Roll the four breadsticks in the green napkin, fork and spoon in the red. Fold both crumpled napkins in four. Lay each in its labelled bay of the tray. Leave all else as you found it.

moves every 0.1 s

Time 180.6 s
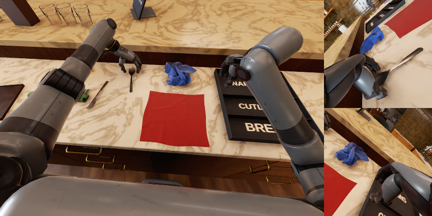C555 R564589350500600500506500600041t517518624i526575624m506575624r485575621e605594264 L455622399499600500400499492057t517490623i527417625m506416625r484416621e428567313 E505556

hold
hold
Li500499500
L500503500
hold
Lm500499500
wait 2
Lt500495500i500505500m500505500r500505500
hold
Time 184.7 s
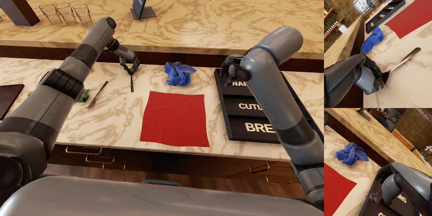C555 R564590350500600500506500600041t517518624i526575624m506575624r485575621e605594264 L455621399499600500400499492014t518468623i525440624m506436624r486442621e428567312 E505556

L500493500t500497499
L500492500t500496499i500501500m500501500
Lt499502501i500498501m500500501r500502500
Lt499500502i500501501m500503501r500504500
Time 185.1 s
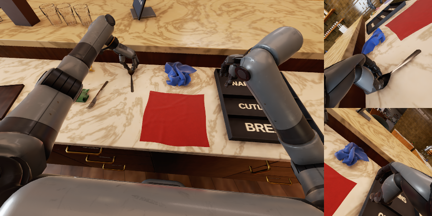C555 R564589350500600500506500600041t517518624i526575624m506575624r485575621e605594264 L454618399499600500400499492012t517467622i525440624m506436624r487443621e427567313 E505556

L500500499i500502501m500504501r500504500
Lt500497500i500504500m500505500r500505500
Lt500495500i500505500m500505500
Lt500495500i500505500m500505500
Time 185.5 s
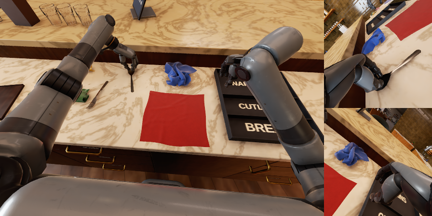C555 R564589350500600500506500600041t517518624i526575624m506575624r485575621e605594264 L455618398499600500400499492004t517464624i524444625m506442625r487448621e427567312 E505556

Lt500496500i500505500m500505500
Lt500495500i500504500m500506500
L500501500t500499500i500501500m500501500
L500502500500498500500t501493498i500504499m500502499
